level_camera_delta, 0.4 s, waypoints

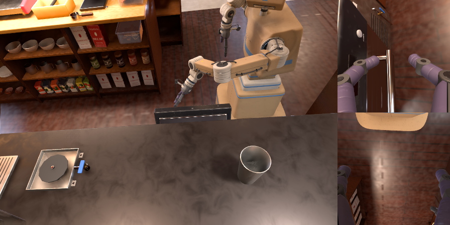R 262 850 1136, 0 100 0, 1 0 -100, 126, tips 0 -74 146, 0 74 147. L -64 1047 865, -60 71 -37, 1 47 88, 44, tips 0 31 146, 0 -30 146. Camera 1646, -8 79 60, 99 10 0

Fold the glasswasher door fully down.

R500499500 L492414459520501500499t500500500i500500500
